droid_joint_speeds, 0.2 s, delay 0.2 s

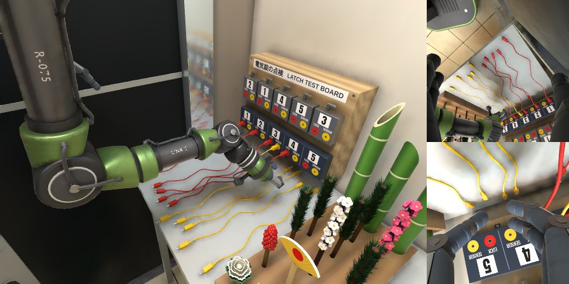R joints 58 -15 101 -44 -58 -45, 266 -622 872, 44 -61 -66, 89 41 22, 22, tips 0 -20 146, 12 19 147, -12 19 147. L joints -60 -2 140 -25 -94 -144, 309 -91 1113, 8 -21 -97, 96 -26 14, 126, tips 0 75 145, 12 -74 147, -12 -74 147. Torso joints 727. Base. Camera -282 -404 1370, 83 -4 -56, -5 -100 0

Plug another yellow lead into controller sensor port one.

[-0.26, 0.31, -0.48, -0.15, -0.07, 0.35, 0.82, 0.000, 0.000, 0.000, 0.000, 0.000, 0.000, 0.000, 0.000, 0.000, 0.00, 0.00, -0.01, 0.00, 0.00, 0.00, 0.00, 0.000, 0.000, 0.000, 0.000, 0.000, 0.000, 0.000, 0.000, 0.000, 0.000, 0.000, 0.000, 0.00]
